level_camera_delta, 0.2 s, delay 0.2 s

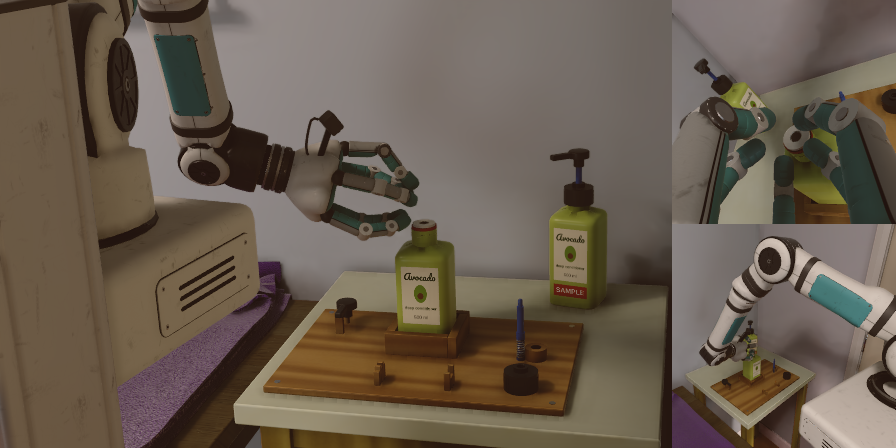R 61 400 1369, 95 32 1, -32 94 -11, 34, tips 0 -25 147, 24 -8 146, 15 20 147, -15 20 147, -23 -7 146. Base. Camera 595, -2 30 95, 100 6 0

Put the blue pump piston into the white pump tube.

R501489499498498507491t500505500i497501500m496495500r503496500l504501500 B500500500
